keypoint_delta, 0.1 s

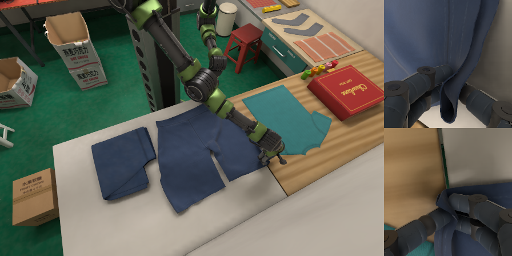R 418 848 310, 7 99 -14, -92 1 -38, 0, tips 0 -4 140, 12 8 144, -12 8 143. L 161 840 651, 8 75 -66, -33 64 69, 0, tips 0 6 146, 12 -4 147, -12 -6 148. Base. Camera 865, 4 87 50, 100 -5 0

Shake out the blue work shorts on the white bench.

R498497500506500500498500497t500518489i500482492m500485493 L499499500501499500501499500t500469479i500525485m500528485 B500500500
